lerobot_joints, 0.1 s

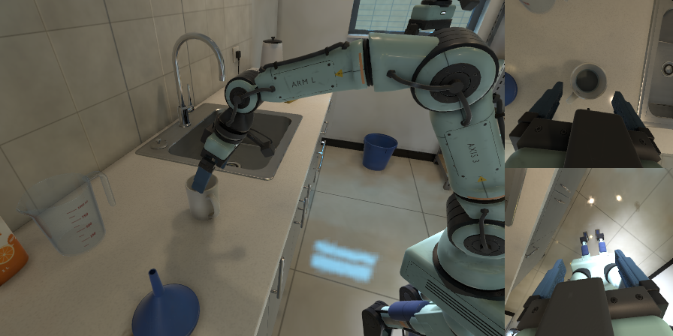R joints -64 24 -26 54 -10 111 34, 297 1 327, 0 0 -100, 0 -100 0, 94. L joints 36 5 -8 84 -9 46 0, 312 592 125, 31 29 -91, 69 -73 0, 94. Torso joints 302. Camera -193 726 481, 75 -36 -55, -43 -90 0
{"right_j1.pos": -63.8, "right_j2.pos": 23.9, "right_j3.pos": -26.4, "right_j4.pos": 53.9, "right_j5.pos": -10.5, "right_j6.pos": 111.0, "right_j7.pos": 34.2, "right_grip.pos": 100, "left_j1.pos": 35.8, "left_j2.pos": 5.1, "left_j3.pos": -8.1, "left_j4.pos": 84.4, "left_j5.pos": -8.8, "left_j6.pos": 46.5, "left_j7.pos": -0.4, "left_grip.pos": 100, "t1.pos": 302.2}

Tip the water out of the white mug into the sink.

{"right_j1.pos": -63.8, "right_j2.pos": 23.9, "right_j3.pos": -26.4, "right_j4.pos": 53.9, "right_j5.pos": -10.5, "right_j6.pos": 111.0, "right_j7.pos": 34.2, "right_grip.pos": 100, "left_j1.pos": 36.2, "left_j2.pos": 9.1, "left_j3.pos": -8.7, "left_j4.pos": 83.9, "left_j5.pos": -8.7, "left_j6.pos": 42.9, "left_j7.pos": 1.1, "left_grip.pos": 100, "t1.pos": 302.2}
